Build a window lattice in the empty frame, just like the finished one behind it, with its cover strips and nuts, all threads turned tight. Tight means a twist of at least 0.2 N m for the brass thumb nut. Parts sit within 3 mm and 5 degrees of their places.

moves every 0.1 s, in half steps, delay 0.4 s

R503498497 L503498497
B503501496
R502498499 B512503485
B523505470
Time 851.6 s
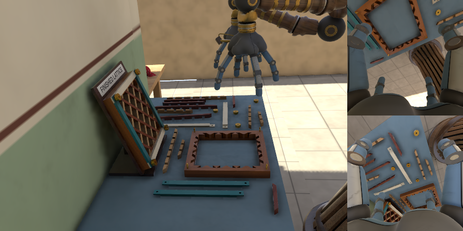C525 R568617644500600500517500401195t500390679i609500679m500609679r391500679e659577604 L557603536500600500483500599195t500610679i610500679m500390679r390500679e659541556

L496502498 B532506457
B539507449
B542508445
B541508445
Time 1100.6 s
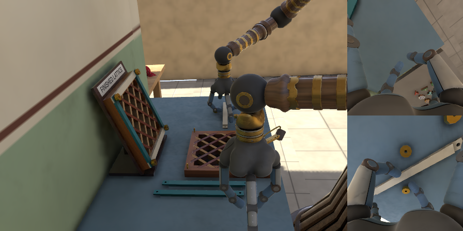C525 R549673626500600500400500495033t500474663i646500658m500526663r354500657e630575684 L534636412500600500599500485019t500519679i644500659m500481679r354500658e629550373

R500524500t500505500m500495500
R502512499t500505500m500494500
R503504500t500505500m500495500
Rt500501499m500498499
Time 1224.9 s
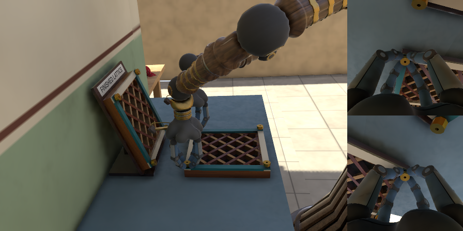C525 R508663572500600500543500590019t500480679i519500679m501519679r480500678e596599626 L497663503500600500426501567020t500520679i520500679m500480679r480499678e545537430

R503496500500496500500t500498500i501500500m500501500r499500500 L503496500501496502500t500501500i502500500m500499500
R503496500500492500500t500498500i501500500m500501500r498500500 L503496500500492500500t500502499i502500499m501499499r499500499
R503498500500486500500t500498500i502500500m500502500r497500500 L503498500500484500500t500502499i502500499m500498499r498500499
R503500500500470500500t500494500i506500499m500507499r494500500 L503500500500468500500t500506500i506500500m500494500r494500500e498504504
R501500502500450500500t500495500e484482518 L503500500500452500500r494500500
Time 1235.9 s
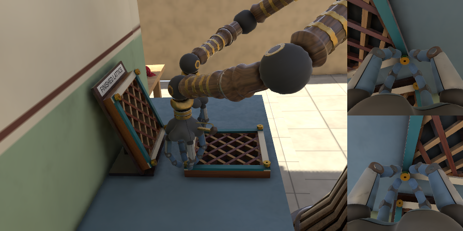C525 R508663572500600501446500416036t500472679i528500679m500528679r473500679e577568646 L497662503500600500544500410036t500528679i527500679m500473679r472500679e557559424

R503498500500406500500 L504500502498410501500
R503498500500404500500e483470498 L503500500500410500500e518534509
R503498500499404498500 L503498500500410500500
R501498502500406500500e485472497 L503498500500410500500e519534513
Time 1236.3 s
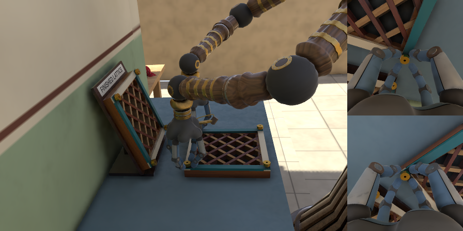C525 R508663572500600500517500402036t500472679i528500679m500528679r473500679e573561647 L497662503500600500592500461036t500528679i527500679m500473679r472500679e561566425

R501498502498406501500 L503500500500410500500
R503498500500404500500 L500500500498410501500
R503498500500404500500e487476493 L501500502498410501500e520536518
R501500502500404500500 L503498500498410501500
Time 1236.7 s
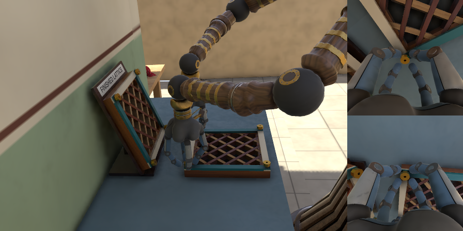C525 R508663572500600500579500439036t500472679i528500679m500528679r473500679e569554646 L498662503501600500596499529036t500528679i527500679m500473679r472500679e566574426

R500498500499406498500e482468491 L503498500500410500500e522534521
R503500500499414498500e483468488 L504500502500410500500
R501498502500450500500 L503500500498406501500
L503500500498412501500e520536528
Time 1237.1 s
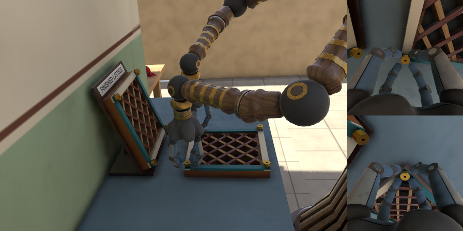C525 R507663572500600500600500508036t500472679i528500679m500528679r473500679e567549646 L497662503500600500554500584036t500528679i527500679m500473679r472500679e571583430

R503498500500498500500 L501498502498448501500
L501498502498484501500
hold
hold
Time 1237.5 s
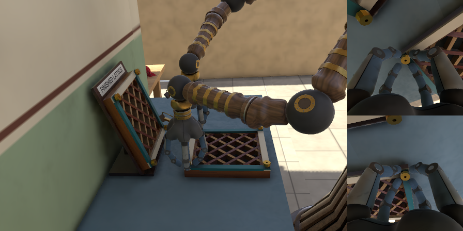C525 R508663572500600500588500547036t500472679i528500679m500528679r473500679e564544645 L498663503501600500487500599036t500528679i527500679m500473679r472500679e577591435

hold
hold
L501500502
L501502502
hold
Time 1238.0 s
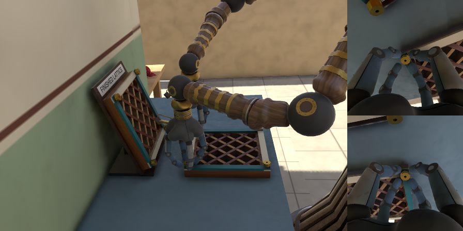C525 R508663572500600500588500547036t500472679i528500679m500528679r473500679e564544645 L498663503500600500480500598036t500528679i527500679m500473679r472500679e577592436

hold
Rt500501500i499500500m500499500r501500500 Li499500500
Rt500505500i494500500m500495500r506500500 Lt500495500i495500500m500504500r504500500
R501500502t500505500
R501500502498502501500t500505500i494500500m500494500r506500500 L502500499500502500500t500495500i494500500m500505500r505500500
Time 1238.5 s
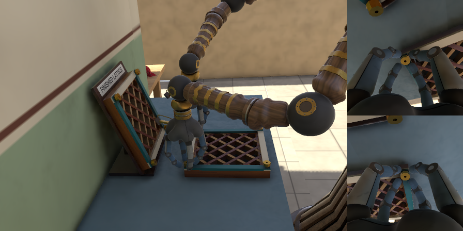C525 R508663572500600500588500547035t500473679i528500679m500528679r473500679e564544645 L497663503500600500480500598036t500528679i527500679m500473679r472500679e577592436

Rt500505500i494500500m500494500r506500500 Lt500495500i494500500m500505500r505500500
R503498500500504500500t500505500i494500500m500494500r506500500 L503498500500504500500t500495500i494500500m500505500r505500500
R503500500500508500500t500503500i498500499m500499499r501500499 L503498500501508502500t500501500i494500499m500505500r505500500
R503500500500520500500t500505497i492500495m500492495r508500495 L503500500500518500500t500501499i499500499m500505500r501500500
R503500500500534500500t500509494i485500491m500485491r515500491e499504496 L503500500500534500500t500495497i493500496m500504497r505500497
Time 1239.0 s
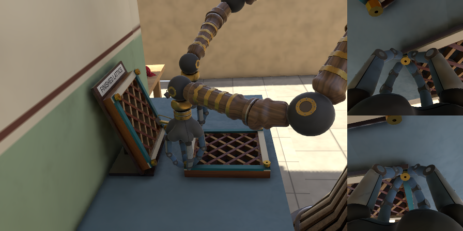C525 R508663572500600500588500547023t500479679i521500680m500522680r479500680e565545645 L497663503500600500481500598025t500522679i521500679m500478679r477500679e577592436

R503500500500560500500t500512492i480501488m499481489r520500489 L501500502500560500500t500489496i486500493m500510494r512500494e479470484
R503498500500584500500i481501489m499482490r518499490 L501498502500582500500t500486494i480501489m500516490r517500490
R503498500500594500500t500511494 L503498500500592500500i480502489m501517490r518499490e472460479
R503498500501596502500i481502490m498483491 L503498500500594500500m502517490
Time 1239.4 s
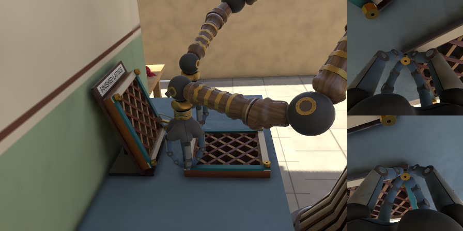C525 R508663572500600500595500532020t500481679i520499679m501520679r481500679e565545645 L497663503500600500496500600021t500522679i520499680m500481679r479500679e576590435

R503496500503596500500e507522499 L502498499500594500500e472458481
R503498500500594500500 L502496499502592499500
R503498500500594500500e510524500 L502496499502592499500e473460489
R503498500500596500500 L502498499500594500500
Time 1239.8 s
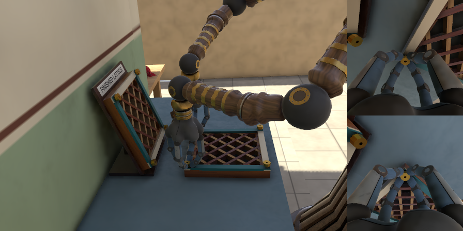C525 R508663572500600500594500465019t500481678i519499679m501519678r481500679e567550646 L497663503500600499560501580018t500519679i518498679m499481678r480500678e571582430

R503498500500596500500e512524498 L502498499500594500500e472458494
R503498500500596500500 L502496499500592500500
R503498500500596500500 L502498499500592500500
R503498500501594502500e513528497 L502498499500594500500e473462499
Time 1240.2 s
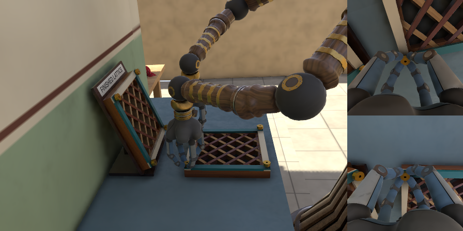C525 R508663572500600500546500411019t500481678i519499679m500519678r481500679e570555647 L497663503500600500598500521018t500519679i518498679m499481678r480500678e566573426

R503498500501594502500 L502496499498594501500t500487493i481503489m502516491r517498490
R503498500500598500500e515530493 L502496499498596501500
R503498500500600500500 L502496499500598500500
R503498500500600500500i482503489r518498490 L502498499500598500500e477464506
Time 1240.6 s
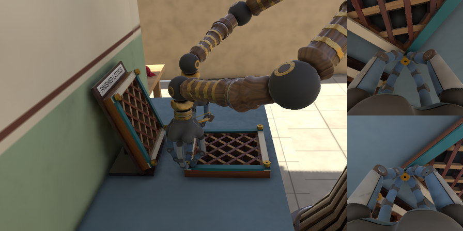C525 R508663572500600500474500403019t500481678i519499679m500519678r481500679e573561647 L497663503500600501587500451018t500519679i518498679m499481678r480500678e560565424

R503498500500600500500 L500496500498598501500
R502498499501600502500e517532489 L500496500498598501500
R502496499501600502500 L500496500500598500500
R503496500500600500500e519534485 L500496500500598500500e481470508
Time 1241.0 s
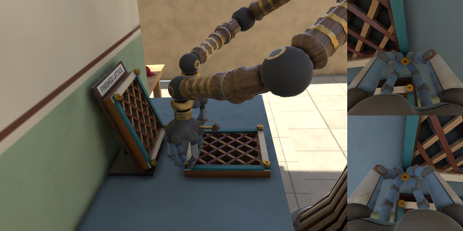C525 R508663572500600500415500448019t500481678i519499679m500519679r481500679e578569646 L498663503500600500531500405018t500519679i518498679m499481678r480500678e556557424

R503498500500598500500 L500496500500596500500
R502498499501596502500e518534480 L500496500500594500500i481504489m503517490r517497490e484472508
R502496499501596502500 L500496500501594502500
R503496500500596500500e518532478 L500496500501594502500
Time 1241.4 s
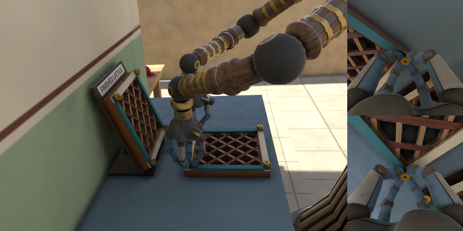C525 R508663572500600500403500522019t500481678i519500679m500519679r481500679e582577643 L498663503500600500457500410018t500519679i518498679m499481678r480500678e552550425

R503496500500596500500 L500496500500594500500
R502498499501594502500e518530475 L501496502500594500500e486476511
R502496499501584502500 L503496500501584502500m502516491
R503496500501550502500 L503496500501548502500
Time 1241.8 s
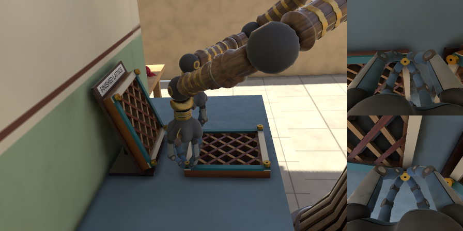C525 R508663572501600500443500582019t500481678i519500679m500519679r481500679e587585639 L498663503500600500408500461018t500519678i518498679m500481678r480499678e549544426

R503496500501508502500 L503496500500506500500m502517490
R502496499498458501500e486480514 L503496500500458500500
R503496500498420501500 L503496500500420500500e506514498
R503496500500406500500 L503496500500406500500i481501489m501517491r516500491
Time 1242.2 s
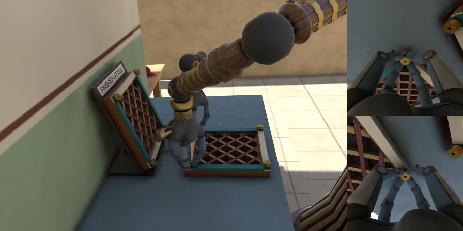C525 R508663572501600500498500600019t500481678i519500679m500519679r481500679e591591634 L497663503500600500402500518018t500519678i518498679m500481678r480499678e548541428

R503496500500404500500e474464519 L502496499500406500500
R503496500498406501500 L502496499500406500500
R503496500499408498500i482500491m502483491e475464517 L503496500500408500500e510524500
R501496502499438498500 L503496500500438500500i480495489m499516491r516502491
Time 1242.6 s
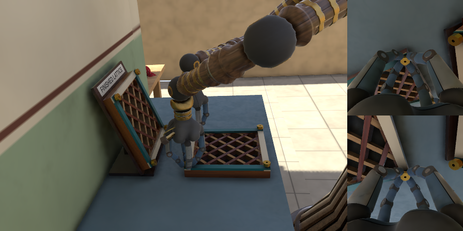C525 R508663572500600500451500587019t500481678i519501678m499519679r481498679e587586638 L497663503500600500405500468018t500519678i519499679m501481678r481498678e549544427

R501496502500476500500 L503496500500476500500i481493489m499518490
Li481493489m499517491r516502491
R503498500
Ri482499490r518501490
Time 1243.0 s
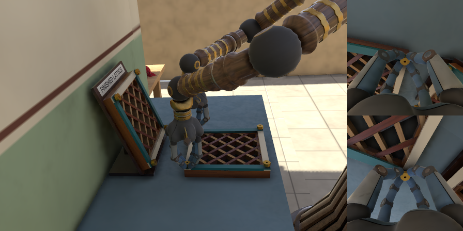C525 R508663572500600500409500541019t500481678i519501679m499519679r481498679e583579642 L497663503501600500441500419018t500518678i518503679m501480679r481497678e551548425

Li480493489m501517491
hold
L501494502
Li481492489
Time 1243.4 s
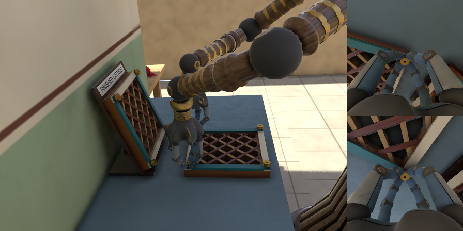C525 R508663572500600500408500540019t500481678i519501679m499519679r481499679e583579642 L497663503501600500443500418018t500518678i518501679m499480679r480498678e551549425

hold
hold
Rt500507496i489499494m501490494r511501494 Lt500493496i488496494m501511495r510501495
Rt500501499i498500499m500498499r502500499 L503494503500498503500t500499499i498499499m500502499r502500499
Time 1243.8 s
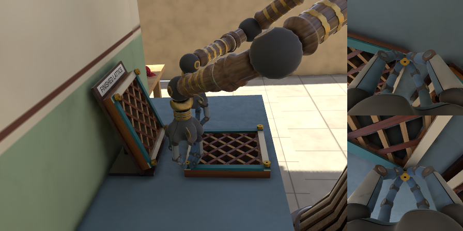C525 R508663572500600500408500540019t500481678i519501679m499519679r481499679e583579642 L497663503501600500443500418018t500518678i518500679m499480679r480498678e551549425

R503498500500498500500t500499500i501500500m500501500r499500500 Lt500501500i501500500m500499500r499500500
R503498500500496500500t500499500i501500500m500501500r499500500 L501496502500496500500t500501500i501500500m500499500r499500500
R501498502500492500500t500498500i502500500m500502500r499500500 L503496500500492500500t500501499i501499499m500498499r498500499
R501498502500486500500t500497500i502500500r498500500 L503498500500486500500t500502499i502499499m500498499r497500499
R503496500500472500500t500493500i509500499m501507499r492500499 L503496500500472500500t500508500i508499499m500493500r493500500
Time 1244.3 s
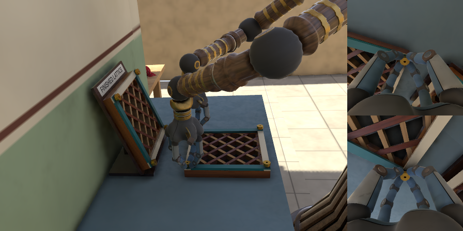C525 R508663572500600500408500540021t500480679i520501679m499520679r479499679e583579642 L497663503500600500444500417021t500519679i520501680m499479680r480499679e551548425

R503492500500458500500t500493500m501507499r492501499e486478509 L503492500500458500500t500509500i510500499m500493500r493501500
R501480502500444500500i507499500m501506500e482466512 L503478500500444500500t500507501i507500500r494501501e505502496
R501470502499432498500e479462515 L503464500500432500500i503500500e509504492
R503462500499422498500t500499500e477456516 L508458501500420500500m501499500e516520487
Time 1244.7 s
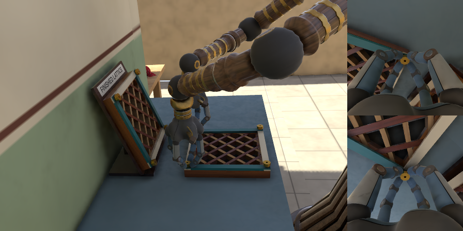C525 R508663572500600500405500531026t500477679i522501679m499523679r477499680e582578643 L497662503500600500451500413025t500522678i522500679m499477679r477499678e552549425

R504460502500414500500e477454516 L514458504500412500500
R513466503500412500500e484456521 L525468505500412500500
R526478507499414498500e492464525 L540484511500414500500
R536486509499416498500e499470527 L549494512499416498500
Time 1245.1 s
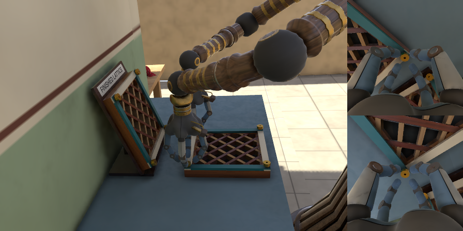C525 R508658572500600500401500485039t500471679i530500679m500529679r470500679e578570647 L498657503500600500496500400040t500530679i530500679m499470679r471499679e555552422

R539492510500416500500e500470526 L549498512499414498500
R539496510500414500500e499470524 L549500512500412500500
R539498510499414498500e500472523 L550500514500412500500
R540500508499414498500e499470521 L550500511500412500500
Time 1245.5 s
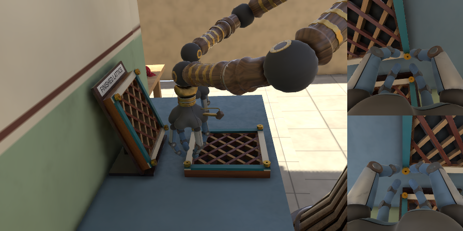C525 R511652573500600500432500426039t500470679i530500679m500529679r470500679e577561653 L504651505500600500559500420040t500530679i530500679m500470679r470500679e560558419

R540500511502412499500e498466520 L551500512500412500500
R542498510502410499500e497466518 L551500512500410500500
R543498512500408500500e498464520 L553500514500408500500
R543500512499408498500e498462520 L554500513500406500500
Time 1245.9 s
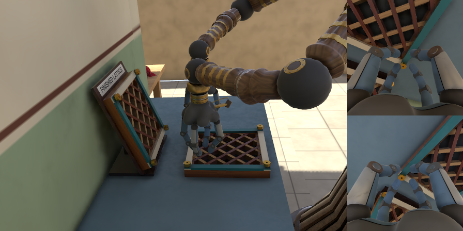C525 R520651574500600500492500400039t500470679i530500679m500529679r470500679e577554659 L515651507500600500597500474040t500530679i530500679m500470679r470500679e568569418

R544498510499406498500e497460515 L554500513499404498500e565578532
R544498510500402500500e494460512 L554500513499404498500e570580539
R546498512500400500500e493458511 L550500514500412500500e555558530
R546500512502400499500e492456509 L543500512498424501500e542542523
